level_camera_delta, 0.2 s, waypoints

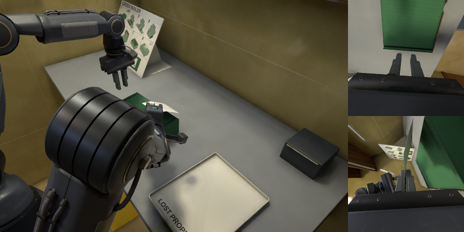R -82 471 596, -12 19 97, -22 95 -21, 0. L -201 476 748, 0 100 -1, -71 0 -70, 20. Base. Camera 623, -1 65 76, 100 1 0

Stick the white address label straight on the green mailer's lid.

R446500523500498500499 L500500500 B500500500
